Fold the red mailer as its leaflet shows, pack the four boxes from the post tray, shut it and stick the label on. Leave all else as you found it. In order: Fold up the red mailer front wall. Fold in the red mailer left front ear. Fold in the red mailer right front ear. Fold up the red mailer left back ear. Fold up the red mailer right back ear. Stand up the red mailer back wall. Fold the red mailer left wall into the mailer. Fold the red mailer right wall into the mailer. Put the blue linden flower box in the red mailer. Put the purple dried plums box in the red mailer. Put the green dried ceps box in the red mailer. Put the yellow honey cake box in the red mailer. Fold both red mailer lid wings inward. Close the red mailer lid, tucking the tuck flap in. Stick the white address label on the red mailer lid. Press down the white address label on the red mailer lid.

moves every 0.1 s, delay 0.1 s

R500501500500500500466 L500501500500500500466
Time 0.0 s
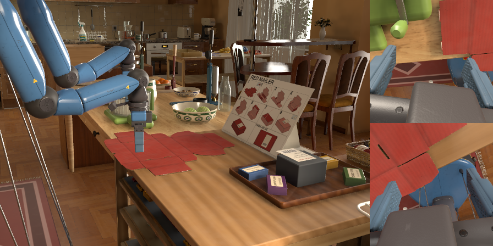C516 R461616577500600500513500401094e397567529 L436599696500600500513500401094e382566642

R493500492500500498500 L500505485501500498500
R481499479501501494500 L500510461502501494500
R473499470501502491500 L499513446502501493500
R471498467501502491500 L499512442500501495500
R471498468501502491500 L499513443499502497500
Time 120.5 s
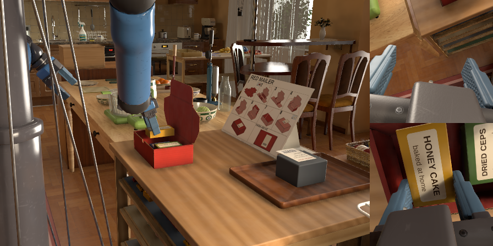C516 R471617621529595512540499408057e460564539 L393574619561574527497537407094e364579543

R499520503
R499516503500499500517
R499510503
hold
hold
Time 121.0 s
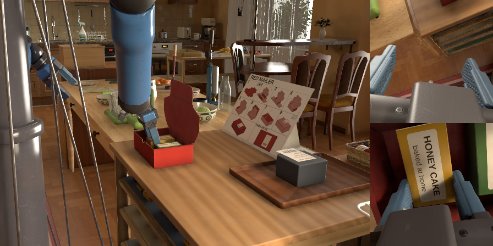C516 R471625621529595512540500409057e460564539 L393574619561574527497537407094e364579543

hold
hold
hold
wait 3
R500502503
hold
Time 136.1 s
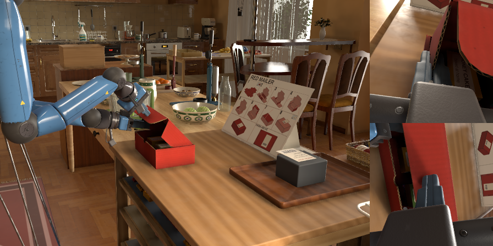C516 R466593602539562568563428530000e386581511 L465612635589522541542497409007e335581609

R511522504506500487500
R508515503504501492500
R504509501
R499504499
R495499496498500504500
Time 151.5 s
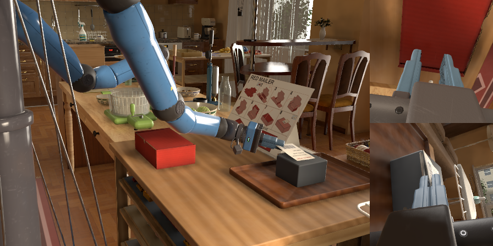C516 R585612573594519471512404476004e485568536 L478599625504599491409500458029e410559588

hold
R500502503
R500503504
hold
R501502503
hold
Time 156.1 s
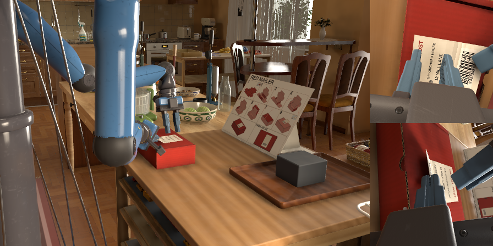C516 R473615600525538589548415522000e457577474 L489613608514594469409499458029e413558586

L500514501
L500509502
hold
hold
R498502501500500500514
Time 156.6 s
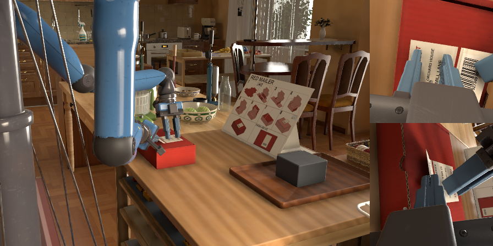C516 R473615600525538589548415523000e457577474 L490617607515594469409500458028e412559585

R498501501
R498499501
R497498499
R493495486
R491492474
R490490470
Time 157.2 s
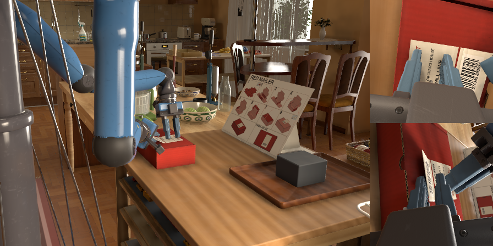C516 R473612597525538589548415523014e457577470 L490617607515594469409501458029e412559585

R491489469 L499507502
R491488470 L494501500
R491488473 L489495497
R494492485 L483494494
L479499492
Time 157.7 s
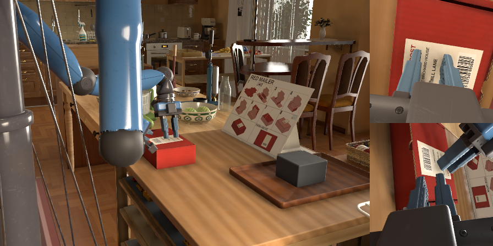C516 R468605579525538589548415523014e465569454 L487615606514594469409500458029e410561584

L481508493
L486514496
L493511499
hold
hold
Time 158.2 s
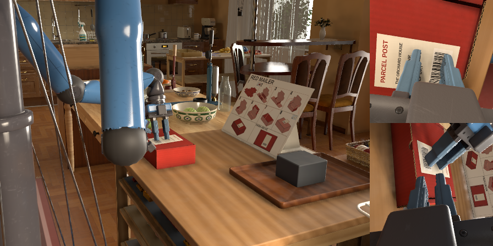C516 R467604578525538589548415523014e466568453 L480617602515594469409501458030e403567579

hold
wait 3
R499501502
hold
hold
hold
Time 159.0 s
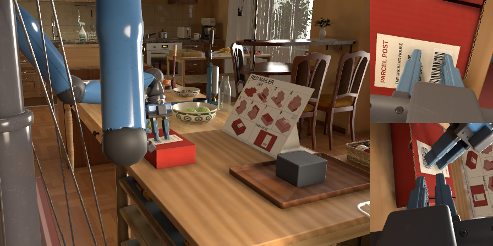C516 R467604578525538589548415522014e466568453 L480617602515594469409501458030e403567579

R502498497500500500540 L496486506500500499500
R504494492500500500540 L492468513501500497540
R503493490500500500540 L487463522503500495540
R503493489500500500540 L481470530504500494540
R503493489500499500540 L477478536504500493540
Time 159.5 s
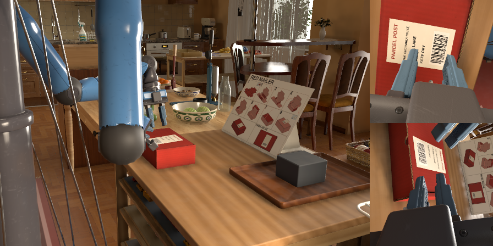C516 R469601574525538589548415523022e465566449 L475604609521594473409508458045e400568580

R502494489500499500540 L474485540505500493540
R501494490500500500540 L473492542505500495528
R500495491499500500540 L475497539504500498500
R498498495 L485500524502500499500
L495502509
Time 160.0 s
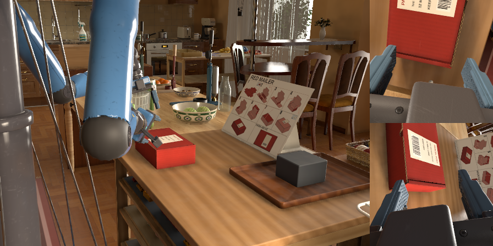C516 R473596567524538589548416524080e458560441 L461597629530593480411520459094e393569586

hold
hold
R493502502
hold
hold
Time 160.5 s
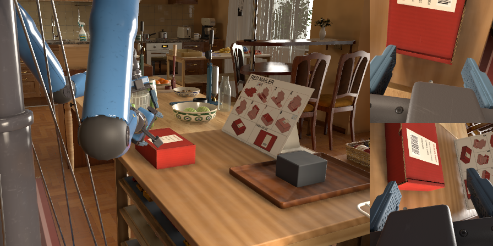C516 R473596567524538589548416523094e458560440 L461597629530593481411520459094e392569587

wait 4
R493503501 L500503503
R493503500
L500503503
hold
hold
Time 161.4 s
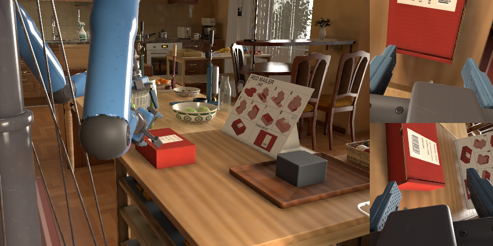C516 R473596567524538589548416524094e458560440 L461597630530593481411520459094e392568587

hold
hold
hold
hold
hold
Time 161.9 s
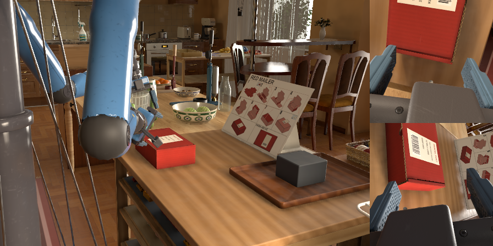C516 R473596567524538589548416523094e458560440 L461597630530593481411520459094e392568587

hold
hold
hold
hold
hold
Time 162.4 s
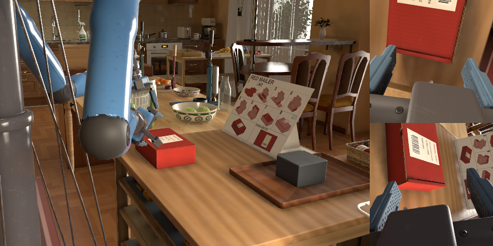C516 R473596567524538589548416523094e458560440 L461597630530593481411520459094e392568587

done
